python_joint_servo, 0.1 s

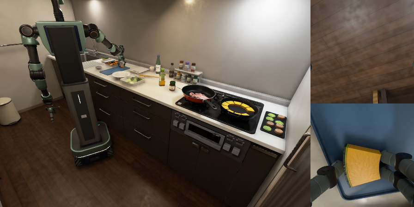R joints 27 40 55 35 -89 -128, 496 -573 870, 0 0 -100, -28 96 0, 43, tips 0 -30 145, 12 29 146, -12 29 146. L joints -17 6 43 -1 -20 1, 139 316 504, 10 9 -99, -99 4 -9, 126, tips 0 75 145, 12 -74 147, -12 -74 147. Torso joints 796. Base. Camera -1529 -98 1487, 77 -38 -51, -43 -90 2
right.servo_j([0.469, 0.691, 0.957, 0.608, -1.546, -2.227])
right.gripper.move(0.043)
right.move_thumb(0.000, -0.030, 0.145)
right.move_index(0.012, 0.029, 0.146)
right.move_middle(-0.012, 0.029, 0.146)
left.servo_j([-0.297, 0.099, 0.748, -0.009, -0.353, 0.010])
left.gripper.move(0.126)
left.move_thumb(0.000, 0.075, 0.145)
left.move_index(0.012, -0.074, 0.147)
left.move_middle(-0.012, -0.074, 0.147)
torso.move(0.796)
base.move(0.000, 0.000, 0.000)

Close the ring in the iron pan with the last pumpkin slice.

right.servo_j([0.464, 0.698, 0.976, 0.615, -1.558, -2.220])
right.gripper.move(0.028)
right.move_thumb(0.000, -0.025, 0.144)
right.move_index(0.012, 0.024, 0.145)
right.move_middle(-0.012, 0.025, 0.145)
